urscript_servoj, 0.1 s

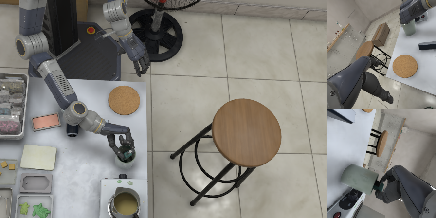R joints 49 30 -42 61 84 -38 -147, 662 -332 116, 87 -27 -42, 29 96 -2, 13, tips 15 27 124, 15 65 125, 6 45 63, -10 43 56, -22 42 51. L joints -40 22 -13 93 -24 -91 48, 421 -81 146, 0 0 -100, -100 0 0, 96, tips 15 12 123, 21 -106 124, 4 -106 125, -13 -107 122, -28 -104 102. Torso joints 609. Camera 873 -707 1560, -15 38 -91, 72 68 16
servoj([0.8636, 0.5293, -0.7406, 1.0661, 1.4613, -0.6583, -2.5729]) # right
rq_move(219) # right
set_thumb([0.015, 0.027, 0.124]) # right
set_index([0.015, 0.065, 0.125]) # right
set_middle([0.006, 0.045, 0.063]) # right
set_ring([-0.010, 0.043, 0.056]) # right
set_little([-0.022, 0.042, 0.051]) # right
servoj([-0.7064, 0.3868, -0.2287, 1.6311, -0.4216, -1.5954, 0.8362]) # left
rq_move(0) # left
set_thumb([0.015, 0.012, 0.123]) # left
set_index([0.021, -0.106, 0.124]) # left
set_middle([0.004, -0.106, 0.125]) # left
set_ring([-0.013, -0.107, 0.122]) # left
set_little([-0.028, -0.104, 0.102]) # left
set_torso([0.609])

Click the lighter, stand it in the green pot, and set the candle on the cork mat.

servoj([0.8550, 0.5261, -0.7322, 1.0474, 1.4788, -0.6541, -2.6023]) # right
rq_move(255) # right
set_thumb([0.016, 0.035, 0.122]) # right
set_index([0.016, 0.057, 0.123]) # right
set_little([-0.021, 0.042, 0.051]) # right
